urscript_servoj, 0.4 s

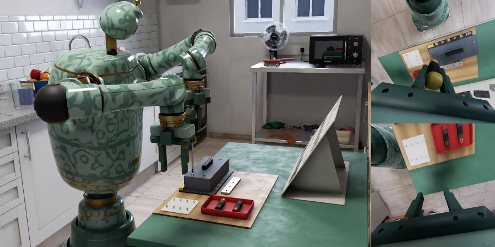R joints 120 73 -106 121 -118 108 -71, 417 -338 178, 0 1 -100, 99 -11 0, 50. L joints 125 -1 -101 92 -91 93 -156, 399 -82 228, -3 -2 -100, 59 81 -3, 29. Torso joints 275. Base. Camera 768 -1375 568, -28 93 -24, 96 28 -3
servoj([2.0934, 1.2659, -1.8568, 2.1039, -2.0592, 1.8835, -1.2404]) # right
rq_move(139) # right
servoj([2.1861, -0.0226, -1.7640, 1.6019, -1.5874, 1.6207, -2.7244]) # left
rq_move(188) # left
set_torso([0.275])
set_base([0.000, 0.000, 0.0000])

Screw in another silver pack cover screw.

servoj([2.1819, -0.0108, -1.7565, 1.6130, -1.5952, 1.6183, -1.8064]) # left
rq_move(255) # left
set_base([0.000, 0.000, -0.0001])
